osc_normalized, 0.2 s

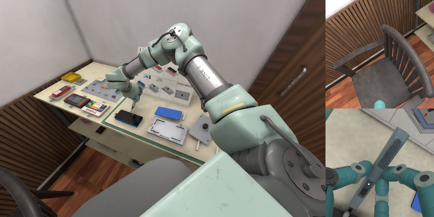R 635 -223 102, 37 -44 -82, -81 -58 -6, 9, tips 0 -19 146, 6 7 143, -6 7 144. L 353 489 335, 79 20 -58, 35 -92 16, 142, tips 0 82 147, 71 -41 147, -71 -41 147. Base. Head -33 47. Camera 93 -43 577, 57 -38 -73, -55 -83 0

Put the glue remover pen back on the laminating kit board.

[-0.015, -0.008, -0.030, 0.000, 0.000, 0.000, 1.00, 0.000, 0.000, 0.000, 0.000, 0.000, 0.000, 0.000, 0.000, 0.000, 0.000, 0.000, 0.000, 0.000, 0.000, 0.000, -1.00, 0.000, 0.000, 0.000, 0.000, 0.000, 0.000, 0.000, 0.000, 0.000, 0.000, 0.000, 0.000, 0.000, 0.000]
